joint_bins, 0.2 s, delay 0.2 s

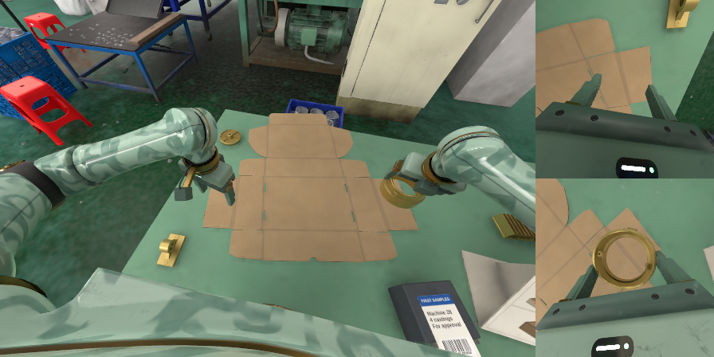R joints 48 52 -51 116 79 -111 -77, 488 -289 171, 39 -11 -91, -29 -96 -1, 97. L joints 51 47 -59 125 111 -128 98, 364 197 158, 0 -2 -100, 27 96 -2, 77. Torso joints 382. Base. Head 11 54. Camera 123 14 608, 57 11 -81, 20 -98 0

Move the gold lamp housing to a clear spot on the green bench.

133 122 133 94 122 147 93 201 104 125 133 128 106 134 67 104 128 128 128 128 128 128
